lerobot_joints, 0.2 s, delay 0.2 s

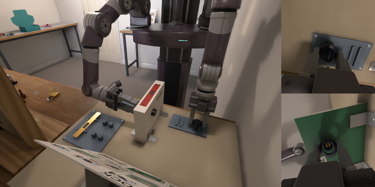R joints 13 82 21 60 -101 -83 106, 476 -61 113, 6 98 -17, -2 -17 -99, 40. L joints 1 34 63 73 -1 3 -5, 405 197 45, 11 0 -99, -8 -100 -1, 40. Torso joints 830. Base. Camera 892 139 491, -77 -31 -56, -36 93 -3
{"right_j1.pos": 12.8, "right_j2.pos": 82.3, "right_j3.pos": 21.4, "right_j4.pos": 60.5, "right_j5.pos": -101.4, "right_j6.pos": -83.2, "right_j7.pos": 106.2, "right_grip.pos": 43, "left_j1.pos": 1.4, "left_j2.pos": 34.0, "left_j3.pos": 63.4, "left_j4.pos": 73.4, "left_j5.pos": -1.1, "left_j6.pos": 2.9, "left_j7.pos": -4.6, "left_grip.pos": 43, "t1.pos": 830.1, "forward.pos": 0.0, "left.pos": 0.0, "turn_left.pos": 0.0}

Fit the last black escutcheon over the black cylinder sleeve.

{"right_j1.pos": 12.8, "right_j2.pos": 81.1, "right_j3.pos": 22.9, "right_j4.pos": 60.0, "right_j5.pos": -101.4, "right_j6.pos": -83.2, "right_j7.pos": 106.4, "right_grip.pos": 32, "left_j1.pos": -1.9, "left_j2.pos": 24.1, "left_j3.pos": 78.9, "left_j4.pos": 75.2, "left_j5.pos": -6.9, "left_j6.pos": -30.1, "left_j7.pos": 13.4, "left_grip.pos": 32, "t1.pos": 826.8, "forward.pos": 0.0, "left.pos": -0.2, "turn_left.pos": 0.0}
